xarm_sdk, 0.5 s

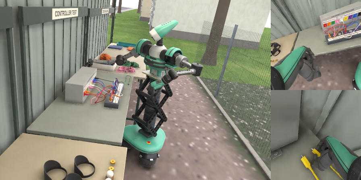R 520 -594 816, 8 26 -96, 96 -29 0, 5, tips 17 31 105, 18 60 107, 6 44 73, -10 40 66, -21 39 59. L 487 406 1041, -16 -25 -95, -86 51 1, 12, tips 17 -28 106, 17 -66 108, 7 -44 74, -9 -40 66, -21 -39 60. Base. Camera 1682 1397 1646, -66 -65 -36, -73 67 13
right.set_servo_cartesian([519.7, -594.3, 815.9, 179.8, -15.6, 73.1])
right.set_gripper_position(48)
right.move_thumb(17.4, 31.5, 105.5)
right.move_index(18.3, 60.1, 107.0)
right.move_middle(6.2, 43.7, 73.2)
right.move_ring(-9.8, 40.3, 65.6)
right.move_little(-21.2, 39.2, 58.8)
left.set_servo_cartesian([487.0, 406.0, 1040.7, 179.5, -17.3, -120.3])
left.set_gripper_position(107)
left.move_thumb(17.2, -27.9, 106.2)
left.move_index(17.3, -66.3, 107.5)
left.move_middle(6.6, -43.6, 74.4)
left.move_ring(-9.5, -40.3, 66.3)
left.move_little(-21.4, -38.7, 59.7)
base.move(0.0, 0.0, 0.0)

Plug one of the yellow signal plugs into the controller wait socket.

right.set_servo_cartesian([519.7, -594.2, 815.8, 179.7, -15.6, 73.1])
right.set_gripper_position(0)
right.move_thumb(19.5, 47.6, 98.4)
right.move_index(21.1, 45.7, 100.2)
right.move_middle(6.2, 43.9, 67.8)
right.move_ring(-9.7, 40.2, 60.5)
right.move_little(-20.6, 39.1, 54.1)
left.set_servo_cartesian([487.0, 406.2, 1040.6, 179.5, -17.3, -120.3])
left.move_thumb(17.4, -27.5, 106.1)
left.move_index(17.9, -66.4, 107.3)
left.move_middle(6.6, -43.7, 74.6)
left.move_ring(-9.5, -40.4, 65.8)
left.move_little(-21.2, -39.2, 59.5)
base.move(0.0, 0.1, 0.0)
